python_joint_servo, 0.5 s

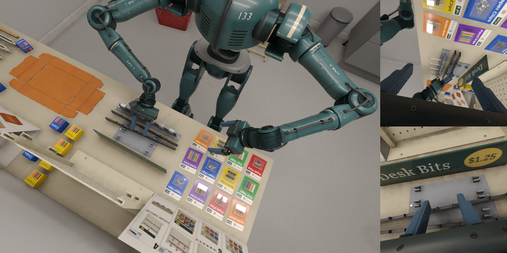R joints 73 42 -109 110 16 -60 -85, 514 -153 57, 70 5 -71, 7 -100 0, 50. L joints 83 63 -92 109 116 -56 -56, 428 166 189, 1 -63 -77, 100 1 0, 110. Torso joints 436. Base. Camera 739 137 878, -39 -11 -91, -46 88 9
right.servo_j([1.270, 0.729, -1.910, 1.912, 0.272, -1.054, -1.482])
right.gripper.move(0.050)
left.servo_j([1.441, 1.107, -1.611, 1.897, 2.019, -0.982, -0.973])
left.gripper.move(0.110)
torso.move(0.436)
base.move(0.000, 0.000, 0.000)

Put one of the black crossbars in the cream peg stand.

right.servo_j([1.241, 0.721, -1.916, 1.883, 0.228, -1.032, -1.466])
right.gripper.move(0.024)
